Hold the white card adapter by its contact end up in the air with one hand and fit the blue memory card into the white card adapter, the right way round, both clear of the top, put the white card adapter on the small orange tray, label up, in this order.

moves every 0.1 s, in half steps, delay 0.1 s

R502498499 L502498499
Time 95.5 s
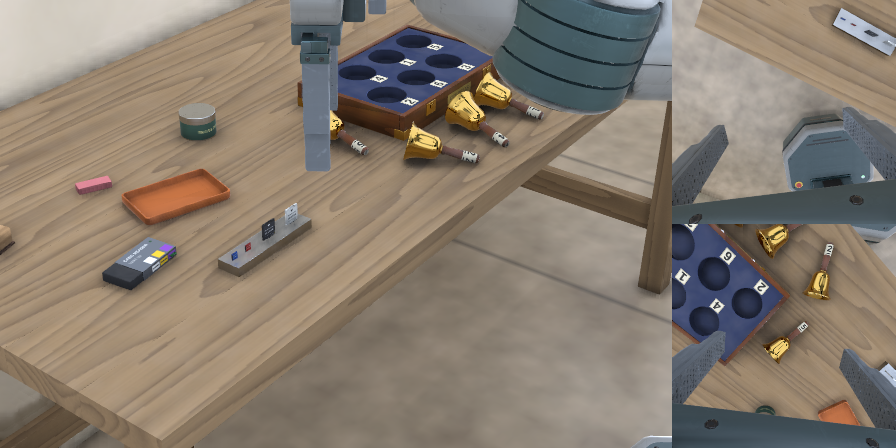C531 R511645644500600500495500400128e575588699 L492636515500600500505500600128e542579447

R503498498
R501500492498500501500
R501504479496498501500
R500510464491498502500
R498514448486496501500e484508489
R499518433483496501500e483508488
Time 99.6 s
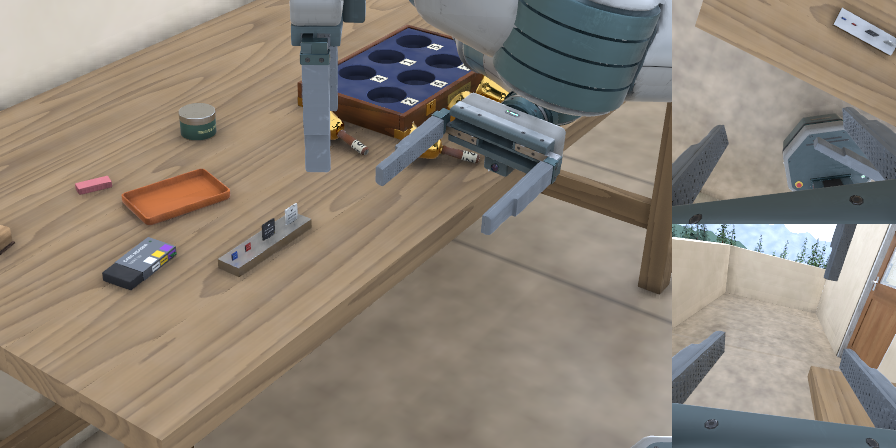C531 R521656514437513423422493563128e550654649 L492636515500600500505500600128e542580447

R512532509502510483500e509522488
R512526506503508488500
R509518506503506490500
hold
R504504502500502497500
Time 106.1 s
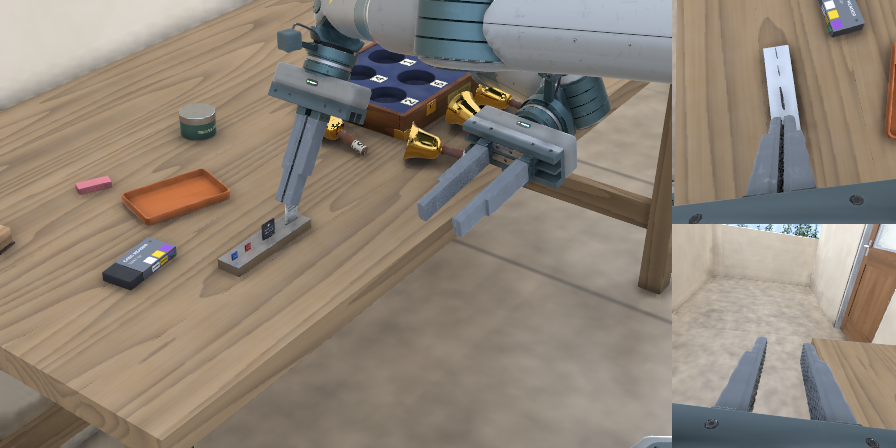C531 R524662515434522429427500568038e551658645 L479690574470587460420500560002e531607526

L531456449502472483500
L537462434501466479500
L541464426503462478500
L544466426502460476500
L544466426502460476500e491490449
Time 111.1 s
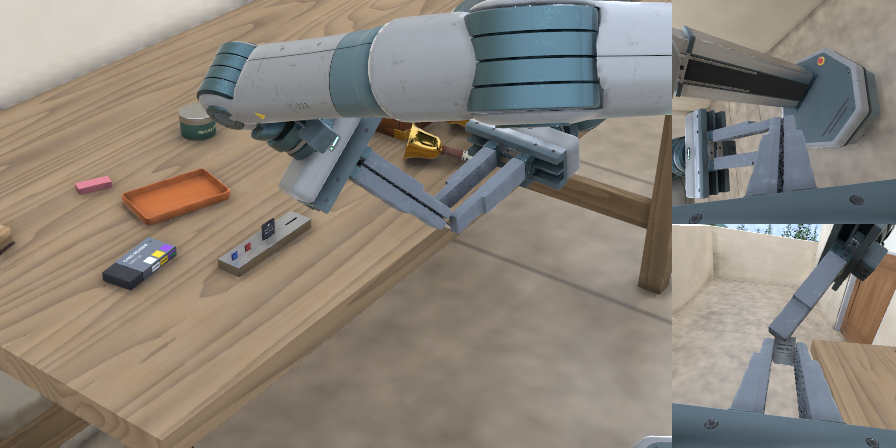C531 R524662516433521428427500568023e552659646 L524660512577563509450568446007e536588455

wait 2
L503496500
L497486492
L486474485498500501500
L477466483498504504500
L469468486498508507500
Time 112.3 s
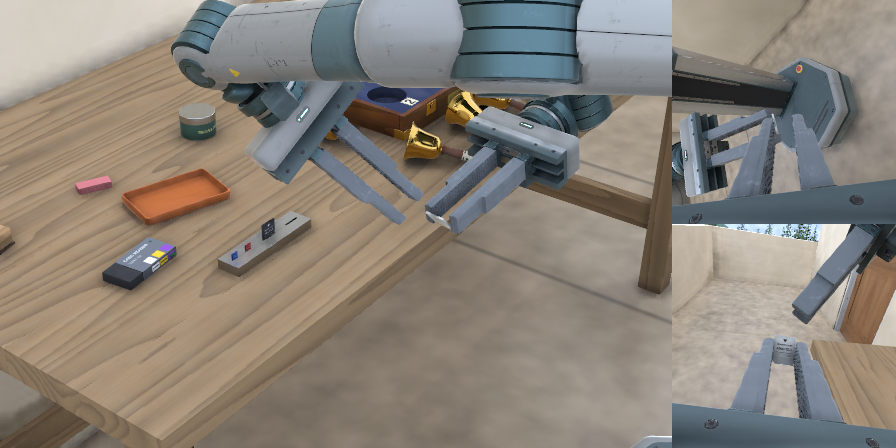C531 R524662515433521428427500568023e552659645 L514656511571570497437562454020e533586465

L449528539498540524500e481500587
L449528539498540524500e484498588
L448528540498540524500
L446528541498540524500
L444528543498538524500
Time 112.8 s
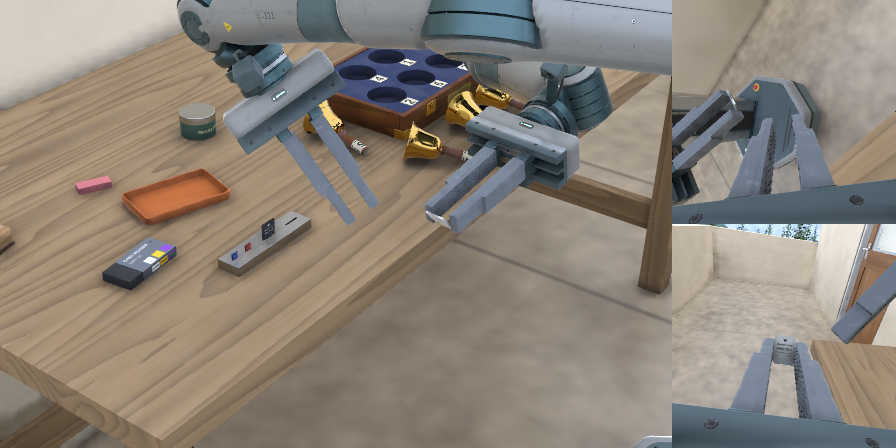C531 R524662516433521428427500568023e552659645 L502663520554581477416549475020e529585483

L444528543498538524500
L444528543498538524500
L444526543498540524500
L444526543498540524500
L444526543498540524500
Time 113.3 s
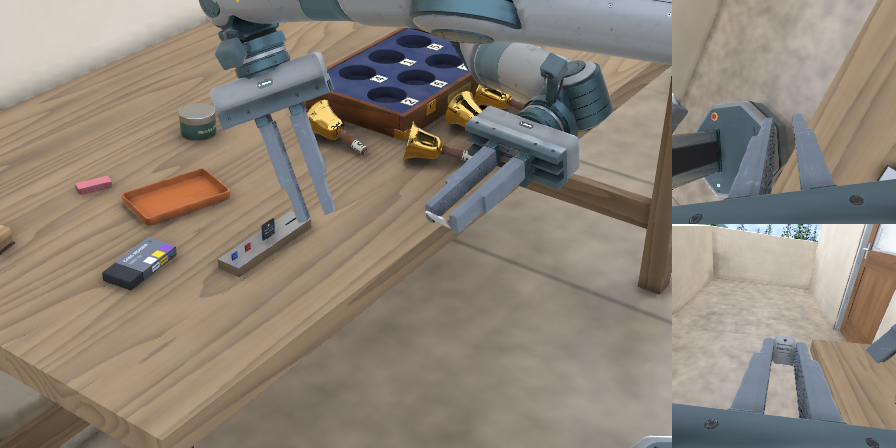C531 R524662516433521428427500568023e552659645 L489669530530588463406533502020e528587497

L443526544498540524500e503506553
L443524544498540524500
L443524544498538524500
L444524545498538524500
L444524548498540524500
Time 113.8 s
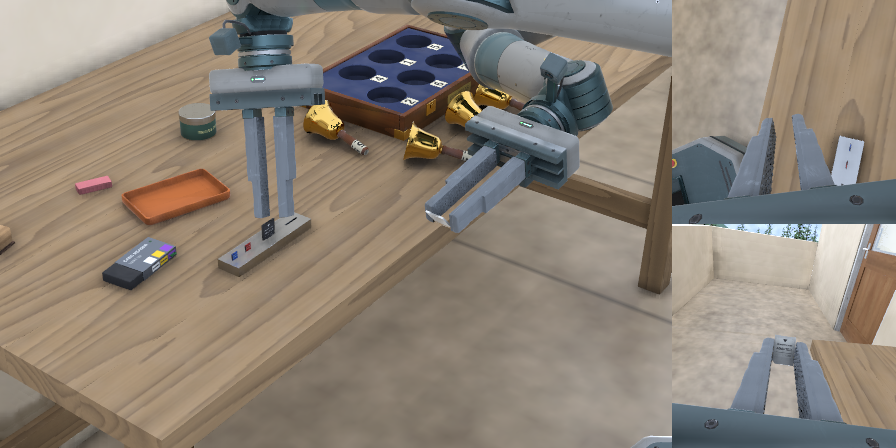C531 R524662516433521428427500568023e552659646 L476675539502590456406517530020e528588508

L444526548498540524500
L445528547500538523500
L456538538499532518500
L468546527500522513500e498548514
L484550515500512507500
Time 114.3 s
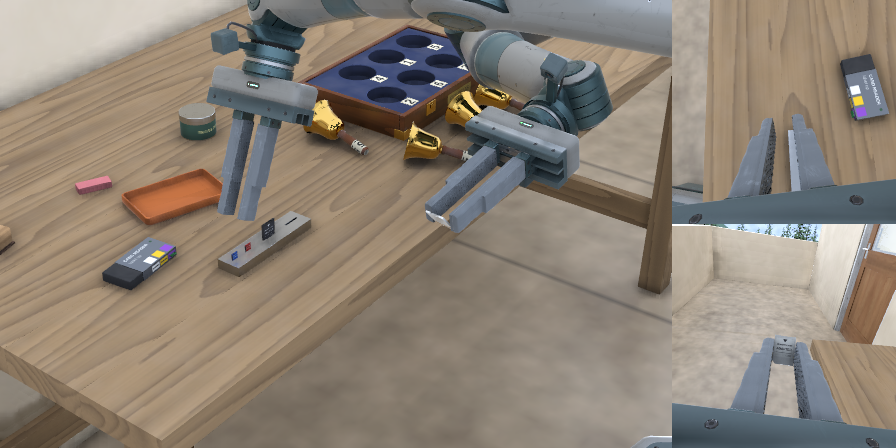C531 R524662516433521428427500568023e552659646 L463682550475587458417503556020e529591515

L495548504
L500532500
hold
hold
L503498498
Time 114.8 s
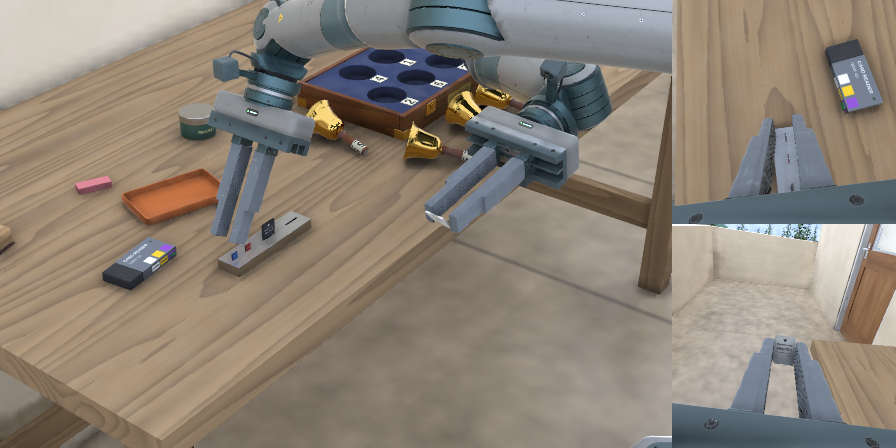C531 R524662516433521428427501568023e552659646 L461691552470587460420500560020e528599516

hold
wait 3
L502498496
hold
hold
hold
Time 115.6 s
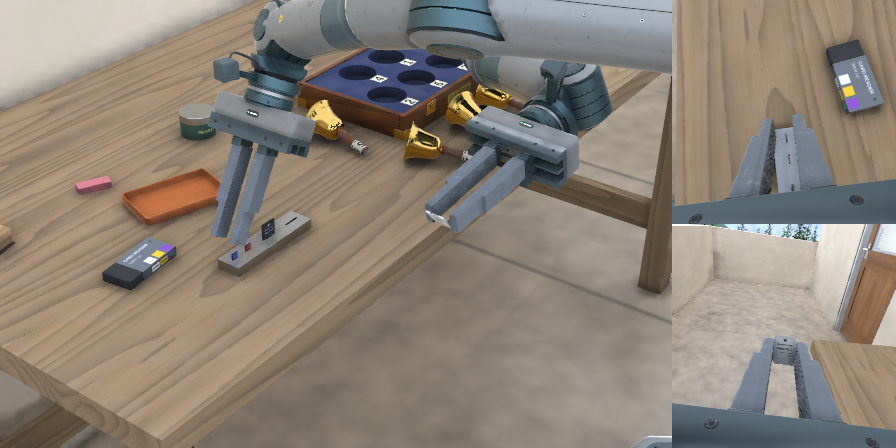C531 R524662516433521428427501568023e552659646 L461691551470587460420500560020e528599515

hold
L504504499
L504512499
L504522499500502503500
L503524500
L502520499
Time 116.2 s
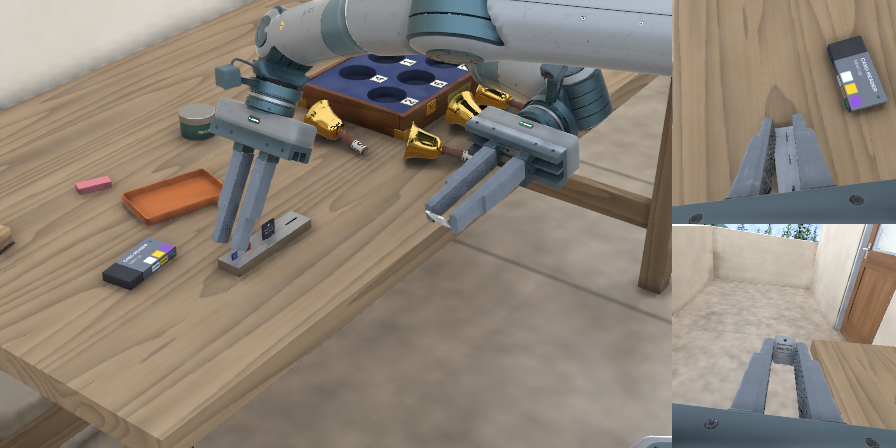C531 R524662516433521428427500568023e552659646 L461694551470586460420500560020e528600516

L502514499500500500500
hold
hold
hold
L503498500500500500480
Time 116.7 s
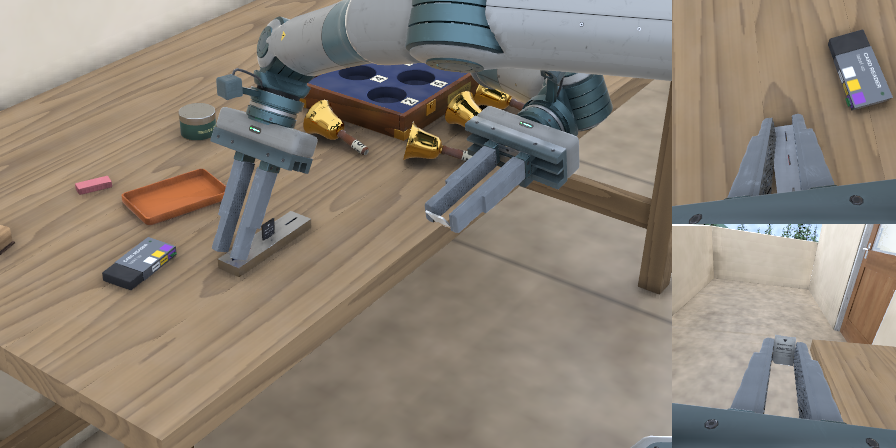C531 R524662516433521428427500568023e552659646 L461697551469586460420500560020e528603516

hold
hold
hold
L503496498
L503486498
L503470498
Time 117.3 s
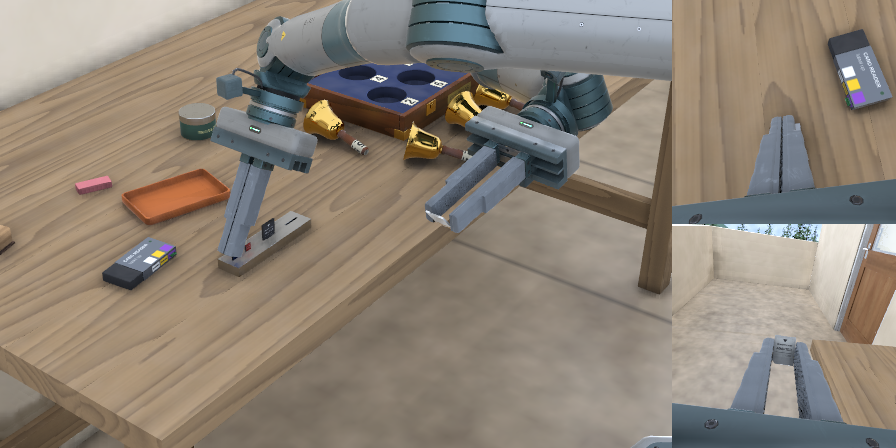C531 R524662516433521428427501568023e552659646 L461697551469586460420500560000e528603516

L505454496502498499500
L510444493500494497500
L523446480501486492500e500472490
L537454469500478487500e500474490
L547458456501468482500
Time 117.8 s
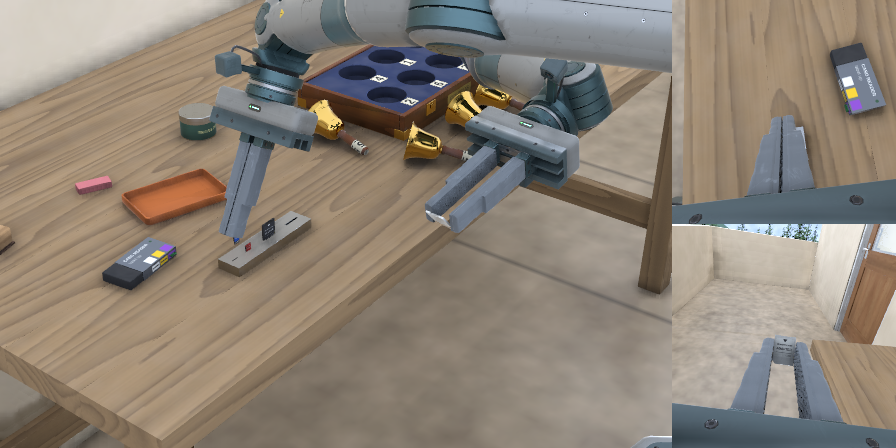C531 R524662516433521428427500568023e552659646 L462688550472587459418501558000e528597514

L555462450501464479500
L557462449503462478500
L560464449503462478500
L560464449502460476500
L561464451502460476500
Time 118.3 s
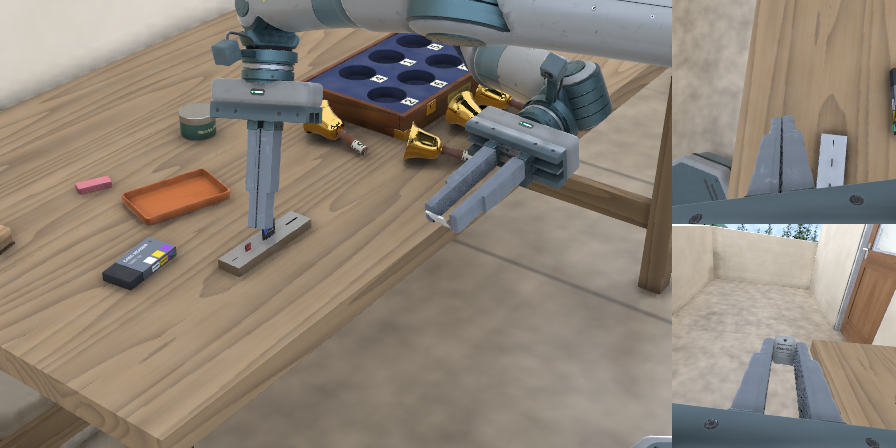C531 R524662516433521428427501568023e552659646 L473680540497590457407513535000e528592506

L559462452500460477500
L559462452500460477500e499496466
L559462452500460477500e499496463
L558462453502460476500e501494459
L559460455502462476500e502496453
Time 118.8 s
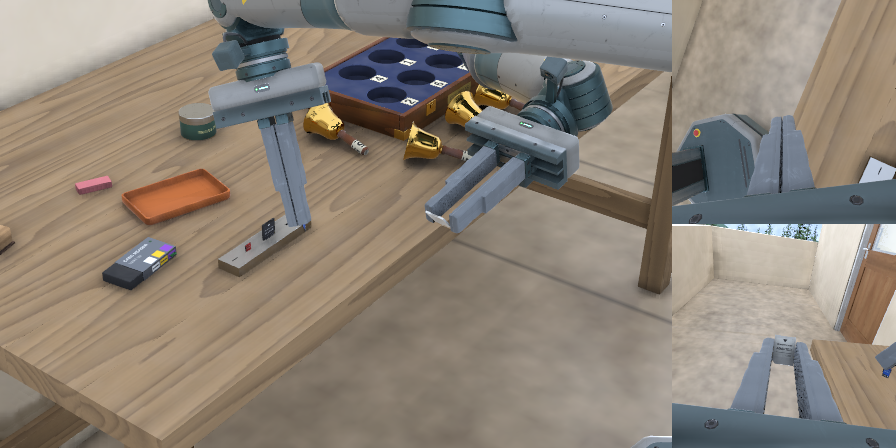C531 R524662516433521428427501568023e552659646 L486672530525589461405529506000e527590497

L559460455502462476500e503502448
L559460455502462476500e505504441
L557460456502460476500e506496445
L556460457500460477500e510486447
L556460457500462477500e513484445
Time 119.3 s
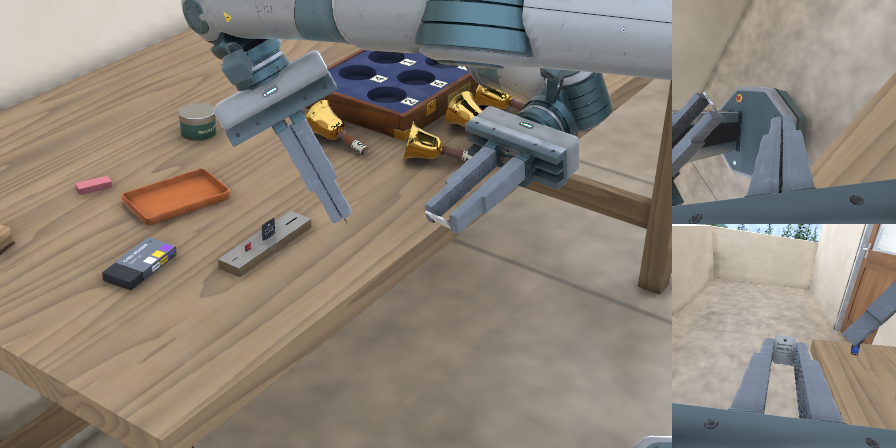C531 R524662516433521428427500568023e552659646 L498663520550583474413546480000e528588483

L554460459501462479500
L555458460503462478500
L554458459502460476500
L554458461502462476500
L550468467501466479500
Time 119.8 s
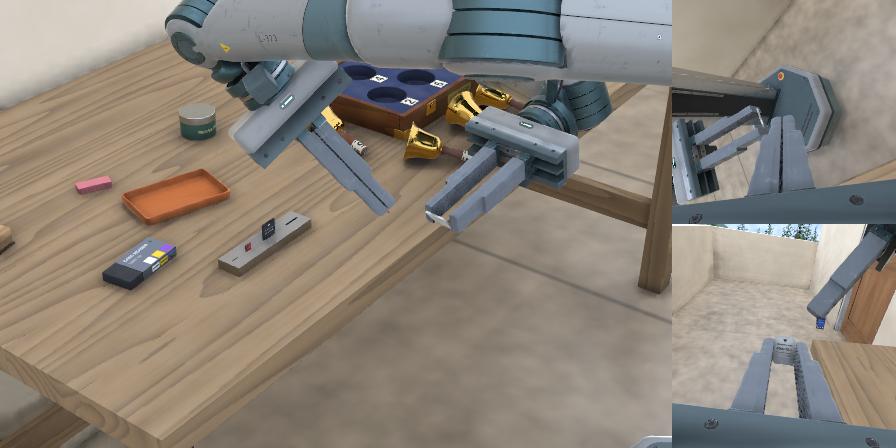C531 R524662516433521428427500568023e552659646 L510655510568573493432559457000e532585467

L547478479502472483500
L539498495501480489500
L533514510
L526524518
L522524519
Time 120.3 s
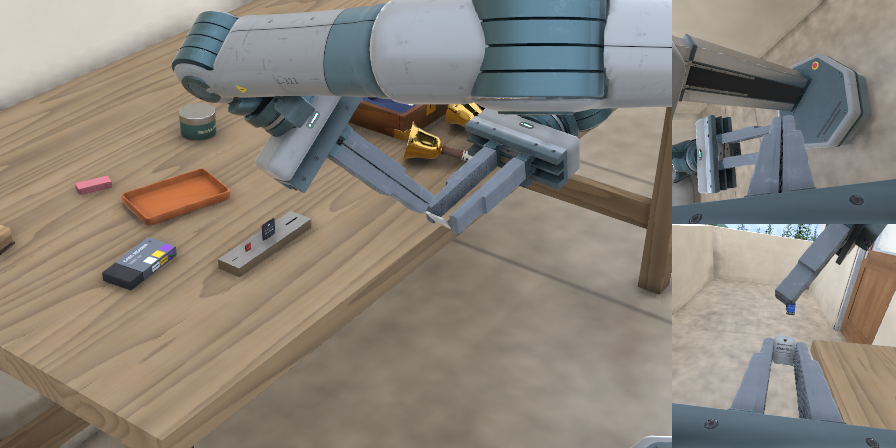C531 R524662515433521428427500568023e552659646 L519652506576565508449567446000e536586454

L514514512
L508506507
hold
hold
hold
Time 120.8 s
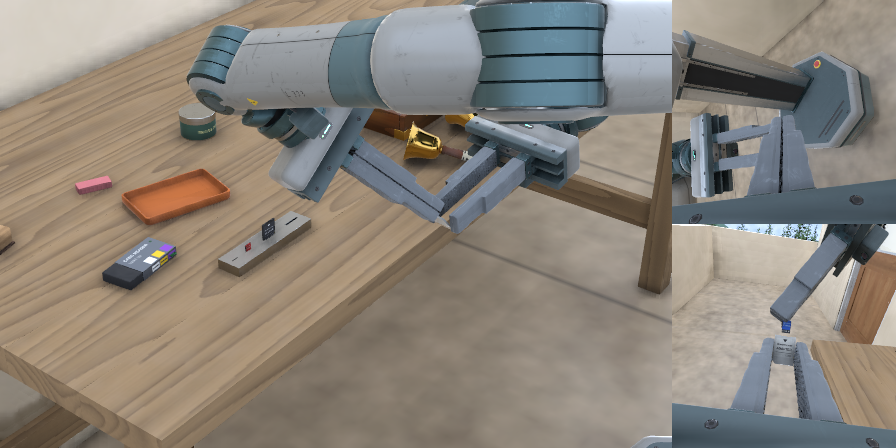C531 R524662515433521428427500568023e552659646 L522655509576564508449567446000e536587454

hold
L504498502
L504498505
hold
hold
L501498502
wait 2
L504500502499498498500
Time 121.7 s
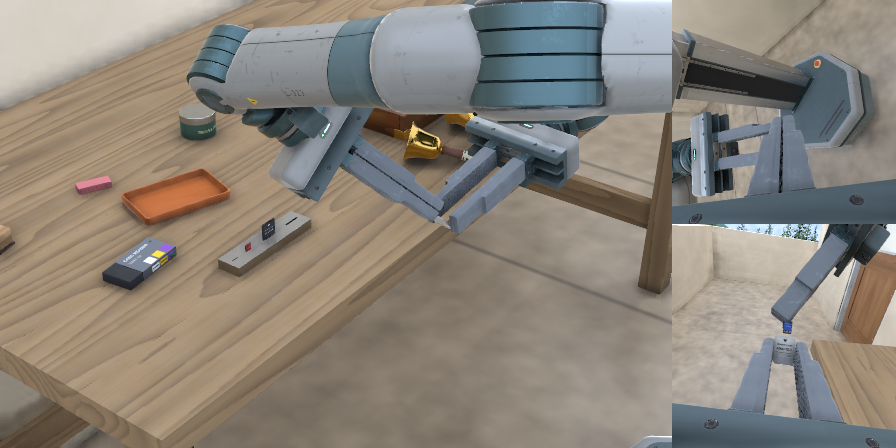C531 R524662515433521428427500568023e552659646 L522655509576565508449567446000e536587454

hold
L505502504
L505502504499500498500
L505502504
L504502502
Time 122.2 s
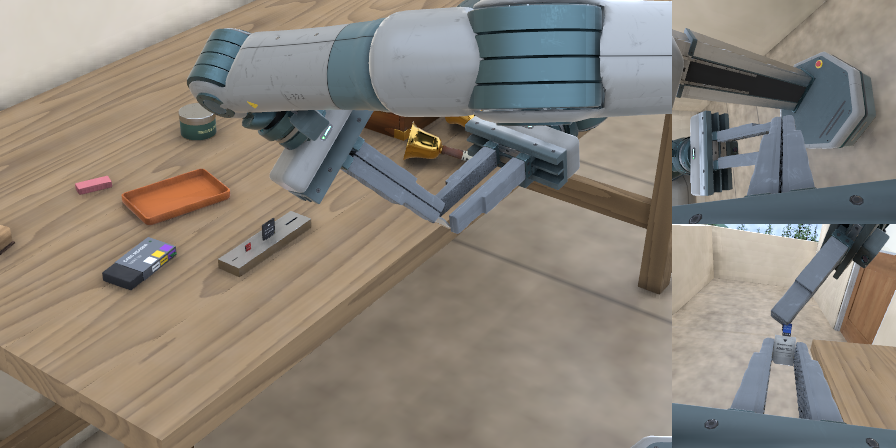C531 R524662515433521428427500568023e552659646 L522656509577564508450567445000e536588455

L501502502
hold
L501502502
L504502505
L505504506e497498510
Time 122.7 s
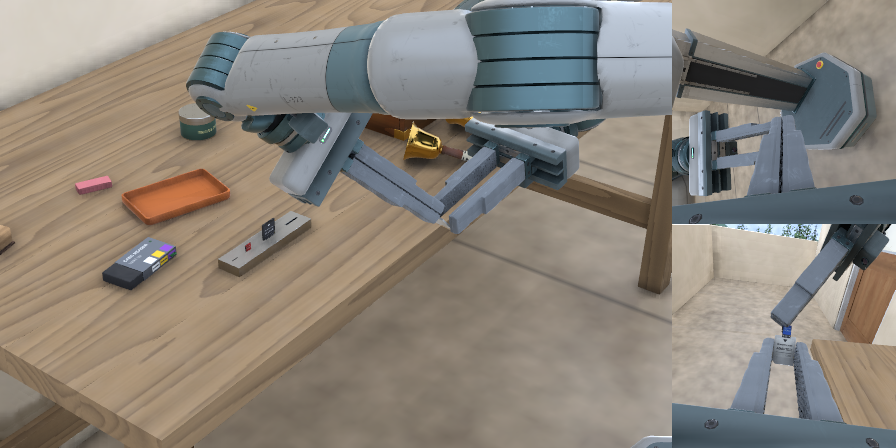C531 R524662515433521429427500568023e552659645 L522657510577563508451567445000e536588455

L508504507
L508504507
L508506507
L506504505
hold
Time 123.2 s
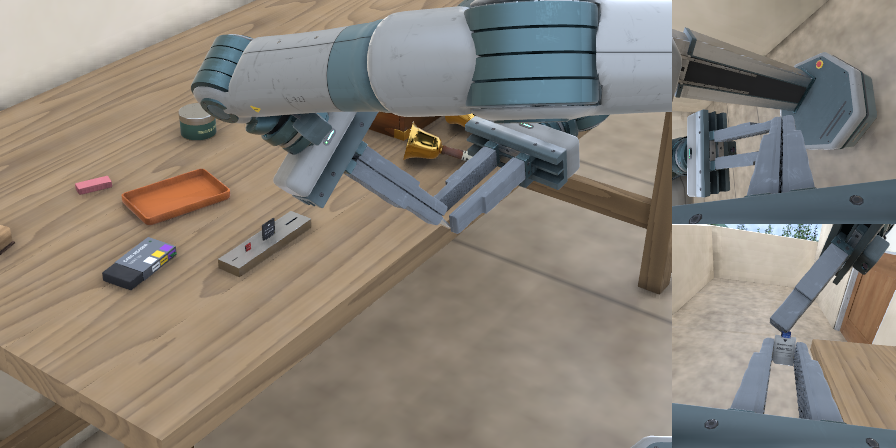C531 R524662516433521428427500568023e552659646 L523658511577563508450567445000e535588456

hold
hold
L504500502500500500513
hold
hold
hold
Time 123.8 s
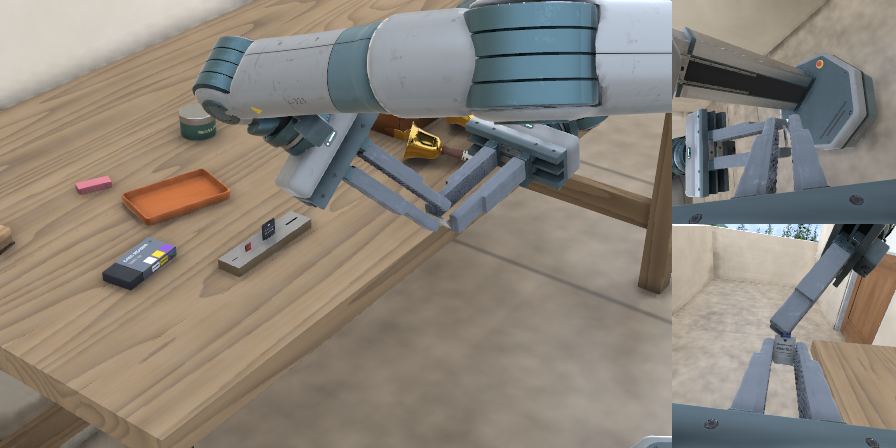C531 R524662515433521428427500568023e552659645 L523658511577563508451567445013e535588456

L499494498
L495490494501500502500
L493490490
L493494488
L496500491
L496504495
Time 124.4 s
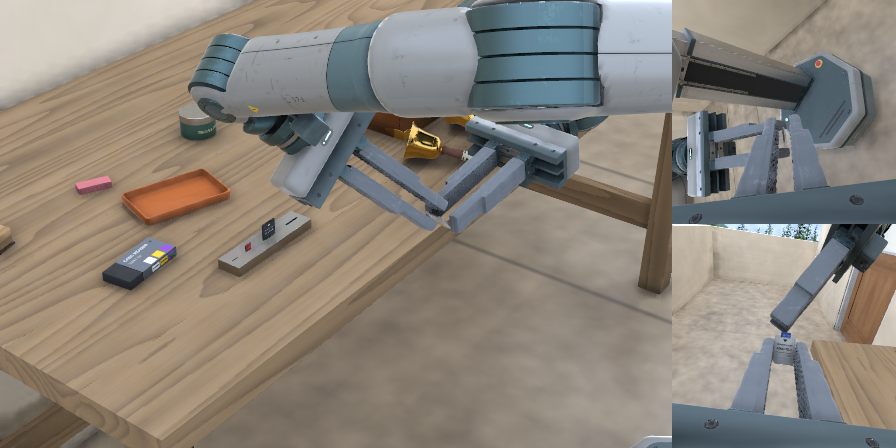C531 R524662515433521428427500568023e552659646 L522657509577564508450567445013e536588455

L501508502
L506510505
L509512508500500500500
L510510507
L509508508
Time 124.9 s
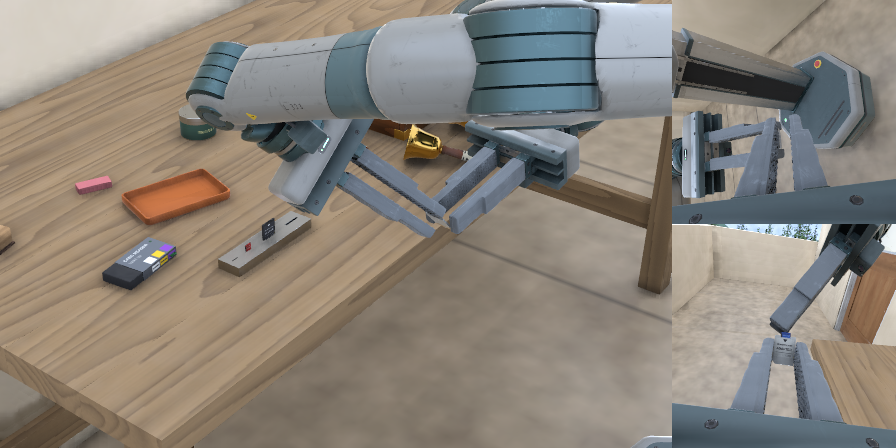C531 R524662516433521428427500568023e552659646 L522659509577564508450567445013e535589455

L508506507
hold
hold
L500494500
L494482492
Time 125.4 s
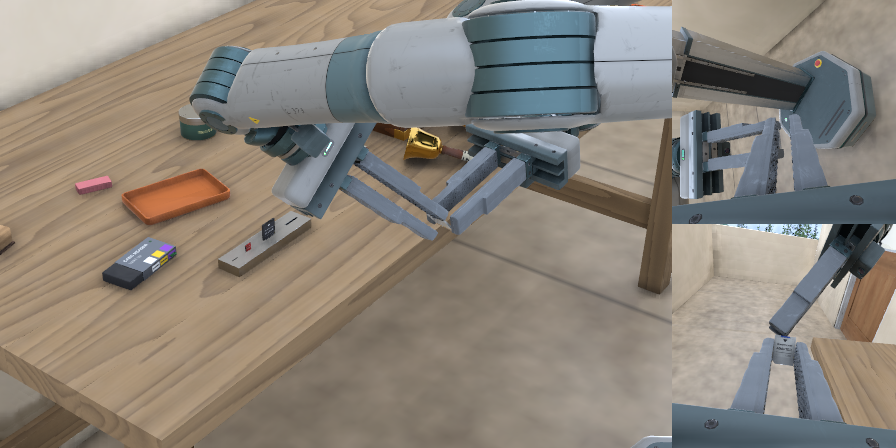C531 R524663516434522429427500568023e552659646 L523660510577563508450567445013e535590455

L490478487
L493482490
hold
hold
hold
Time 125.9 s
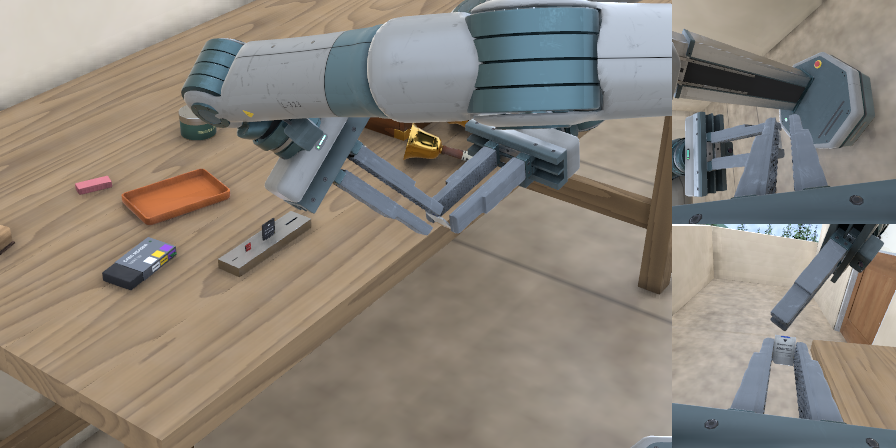C531 R524662515433521428427500568023e552659646 L521658508577564508450567445013e536588455

R480504520504504495500 L489472489502500499527
R459510542506510488500 L476448475
R430518566508516481500 L470436470503500500500
R414524581512520476500 L475446474
R404524591513522475500 L485464484
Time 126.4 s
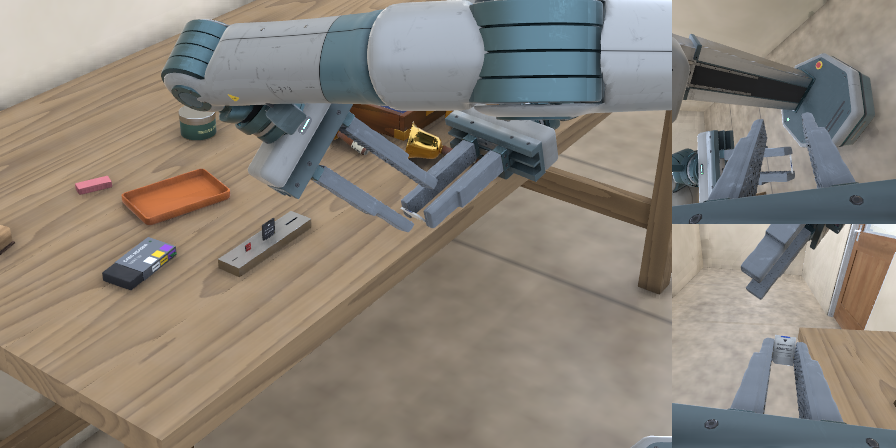C531 R516665523431529434431503573023e551656650 L517650504577563509451568446040e536586455

R402524593514524472500
R403526594514524472500
R403524594514524472500
R403524594514524472500
R405524593514524472500
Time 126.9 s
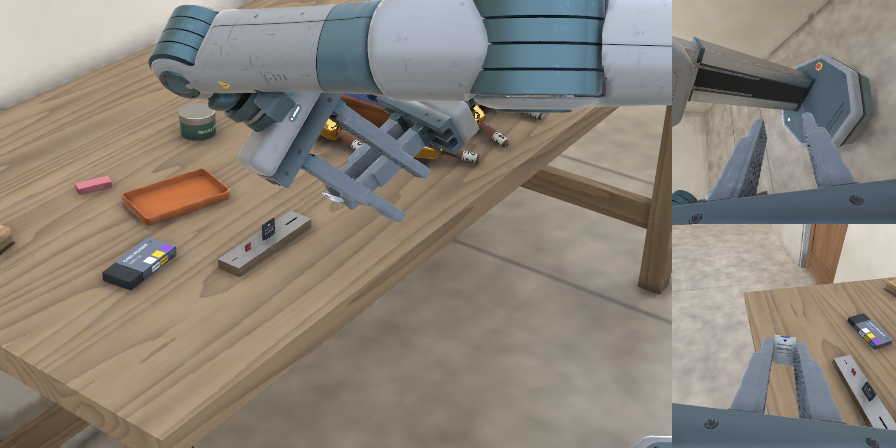C531 R494671543429549450447508584023e549642661 L515647502577563509450568446040e536585455

R405524593514524472500
R406524594514524472500
R406524594514524472500
R408522593514524472500e484458489
R406522592514524472500e480464477
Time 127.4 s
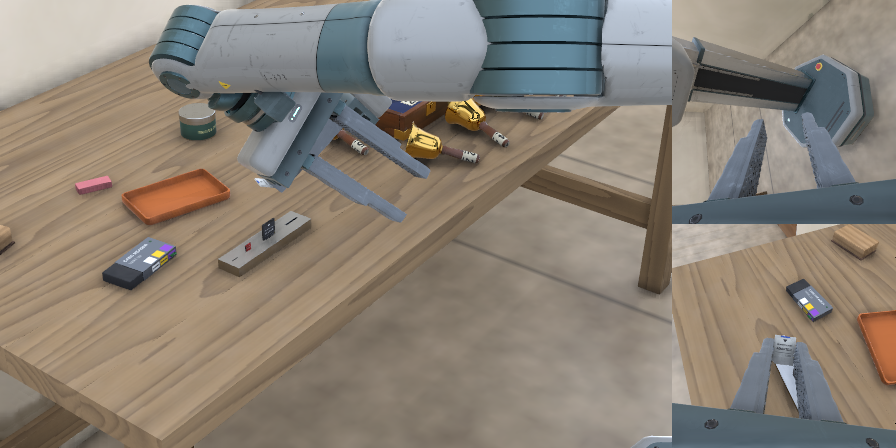C531 R472677564435569468465509593023e547629665 L515647502577563509450568446040e536585455

R408520590514524472500
R409522592514524472500
R410522594514526472500
R410522594515524473500
R412526590515524473500
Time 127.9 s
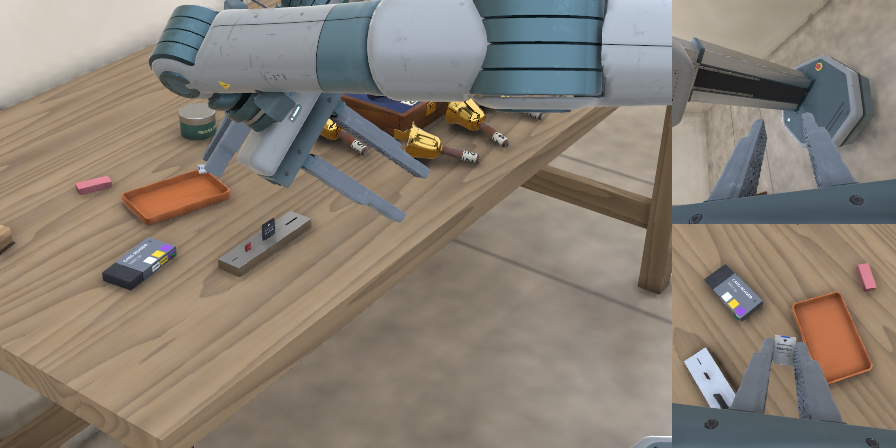C531 R451682584448584487484505599023e543621658 L515647502577563509450568446040e536585455

R430534573513520480500
R452544552509514486500
R475550529
R491550514
R501534504
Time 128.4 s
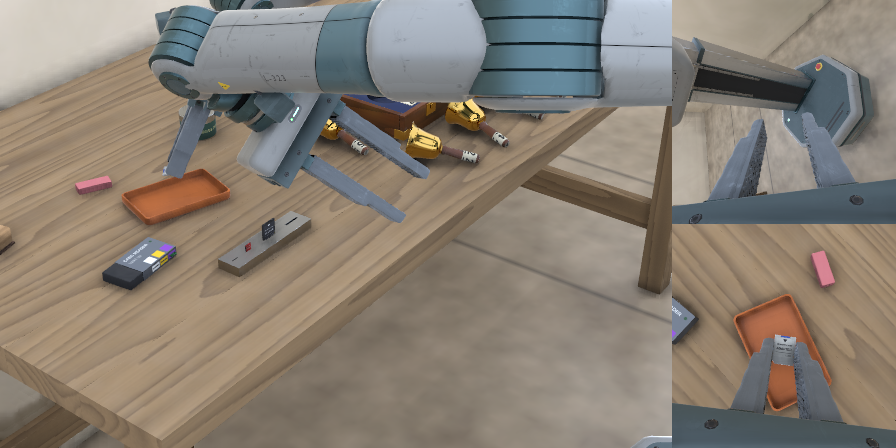C531 R438691597459591498496500600023e538621645 L515647502577563509450568446040e536585455

hold
hold
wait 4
R502496503
hold
hold
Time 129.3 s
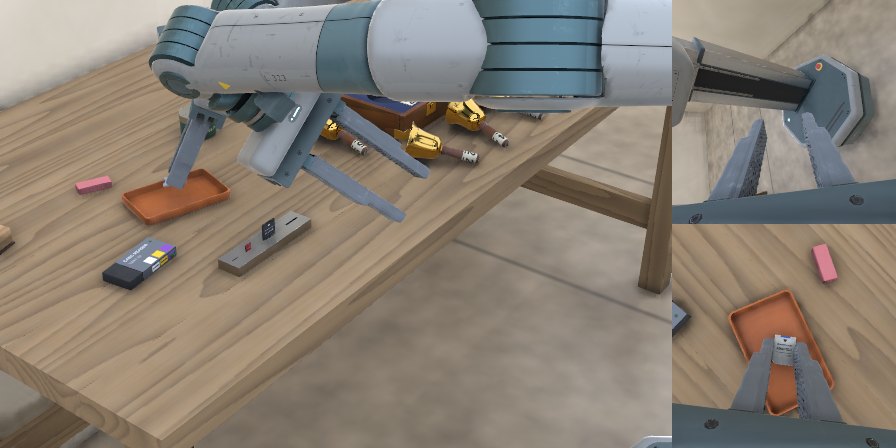C531 R438695598459591499496499600023e538623644 L515647502577563509450568446040e536585455

R503506500
R503516500500502500500
R503524500
R503524500
R503518500
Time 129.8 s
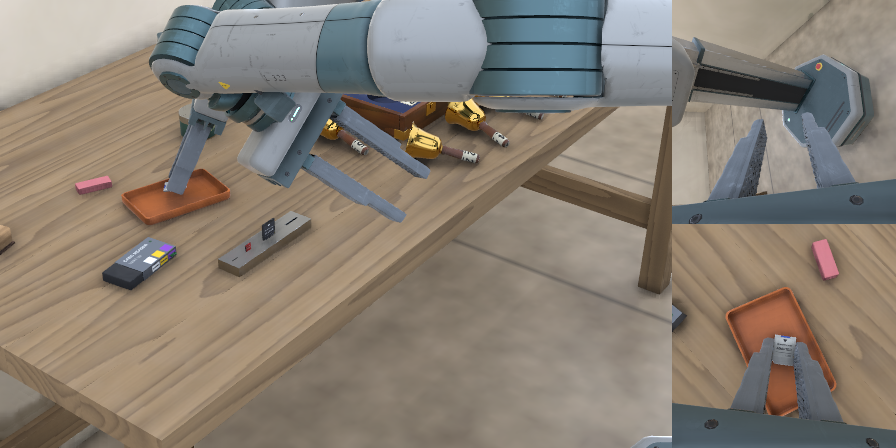C531 R438698598459591499497499600023e538625643 L515647502577563509450568446040e536585455

R503514500
hold
R503502500500500500511
hold
hold
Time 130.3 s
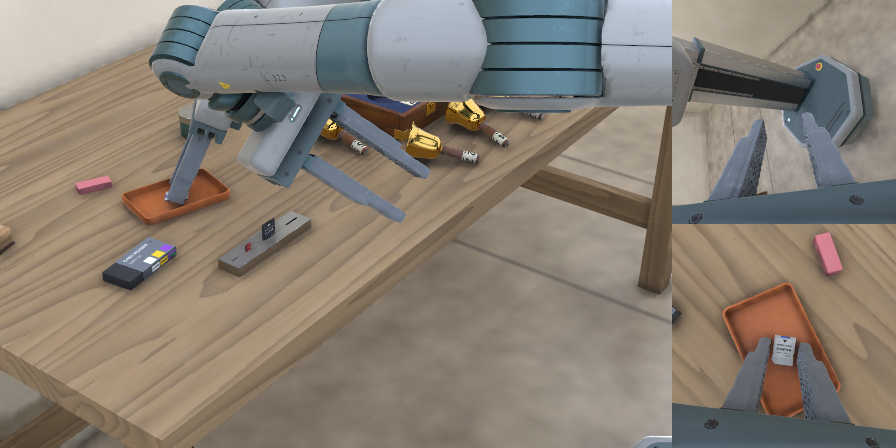C531 R438700598459591499497499600034e538626643 L515647502577563509450568446040e536585455

hold
R503492500
R503470500
R503442500
R504410502
R504390502500500500516
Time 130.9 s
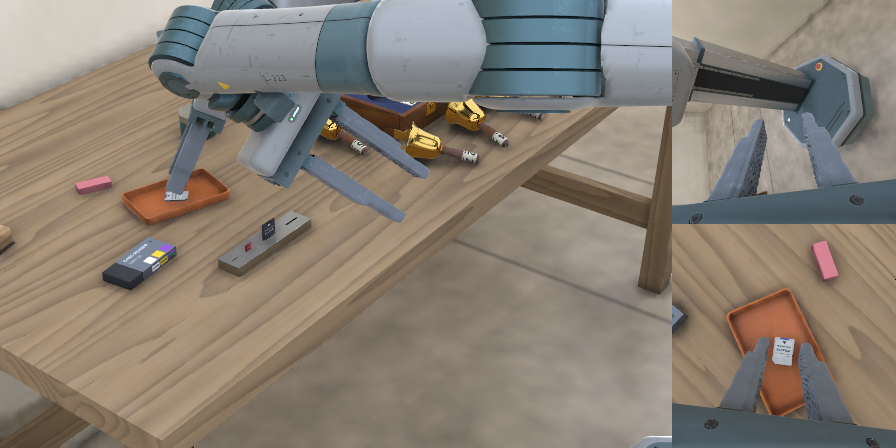C531 R438695597459591499497499600034e538624643 L515647502577563509450568446040e536585455

R504392502e494442502
R503410500e495450496
R503444500
hold
hold
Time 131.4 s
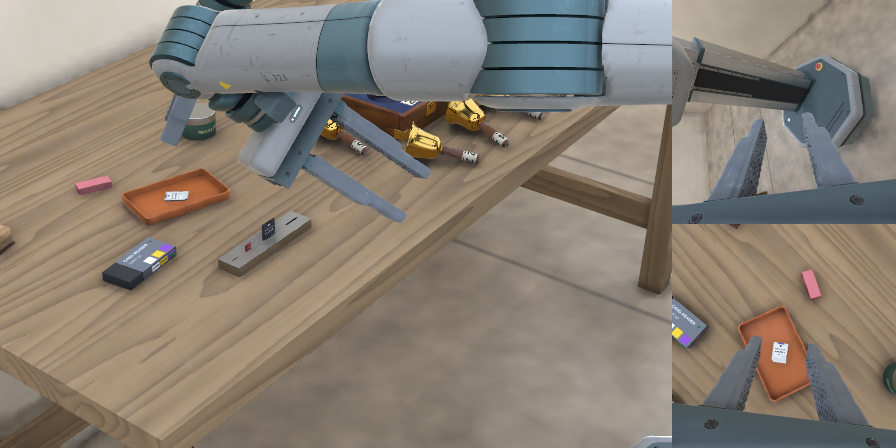C531 R438676598459591499497499600050e537613646 L515647502577563509450568446040e536585455

hold
hold
hold
hold
hold
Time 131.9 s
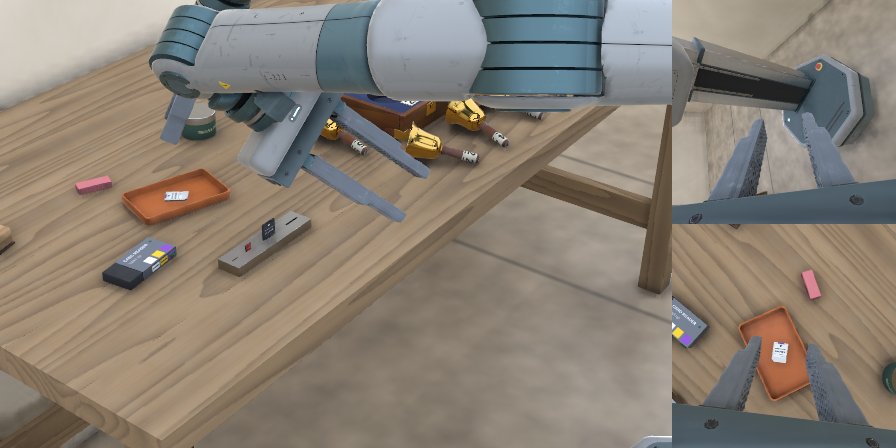C531 R438676598459591499497499600050e537613646 L515647502577563509450568446040e536585455

hold
hold
hold
hold
hold
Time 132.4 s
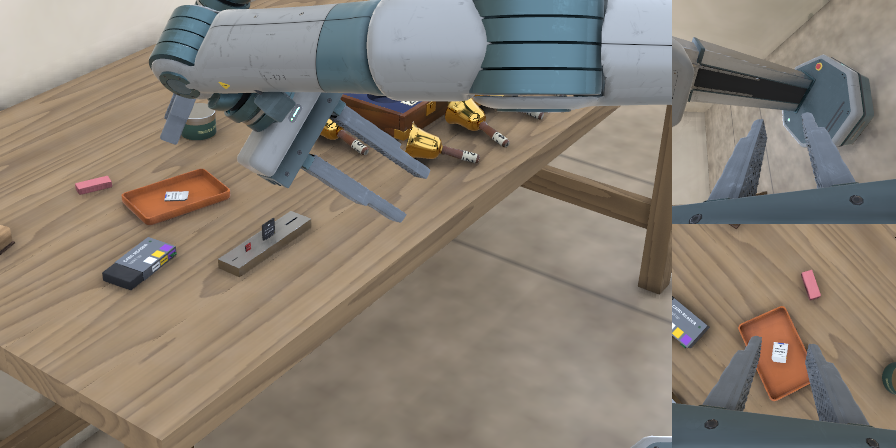C531 R438676598459591499497499600050e537613646 L515647502577563509450568446040e536585455

done
